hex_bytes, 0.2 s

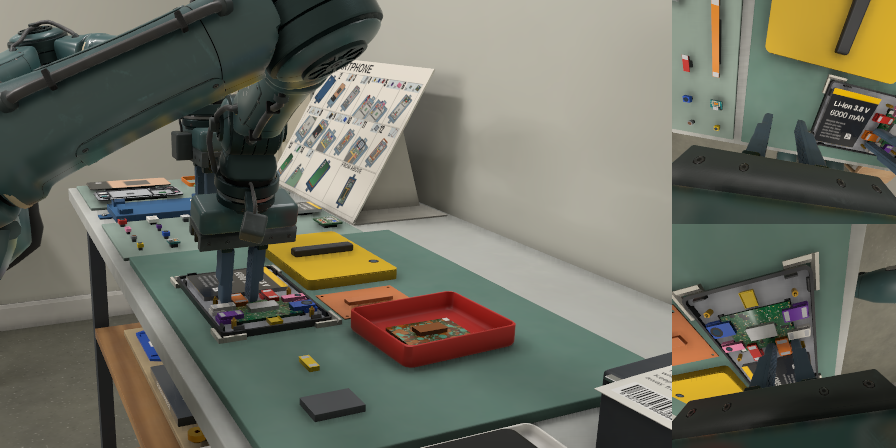R -110 306 866, -11 97 24, -91 0 -42, 22. L -171 256 1045, 0 100 0, 42 0 -91, 32. Base. Camera 341, 0 25 97, 100 -2 0

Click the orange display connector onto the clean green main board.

800800800800800800BB8800800800800800800B58800800800
